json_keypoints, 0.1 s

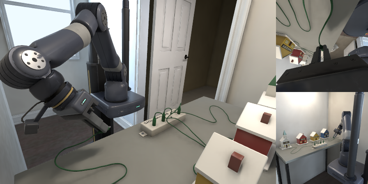R 473 -295 83, 15 61 -77, -89 -25 -37, 11. Base. Camera 797 -435 309, -73 61 -33, 63 77 3
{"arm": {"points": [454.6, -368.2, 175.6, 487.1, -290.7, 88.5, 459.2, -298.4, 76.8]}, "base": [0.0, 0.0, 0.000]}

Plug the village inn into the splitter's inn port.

{"arm": {"points": [432.5, -334.4, 188.0, 475.2, -255.6, 107.5, 460.5, -262.7, 95.4]}, "base": [-0.1, 0.1, 0.000]}
